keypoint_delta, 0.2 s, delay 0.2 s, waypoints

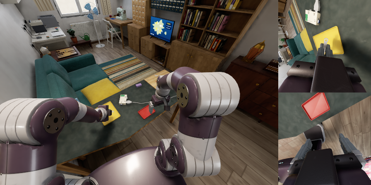R 121 536 364, 0 100 0, 94 0 34, 94. L -214 598 381, 1 79 61, 3 61 -79, 9. Base. Camera 718, 0 73 69, 100 0 0

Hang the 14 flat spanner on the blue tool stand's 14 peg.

R500500500500500500500499500 L441517490462456549437465517 B500500500
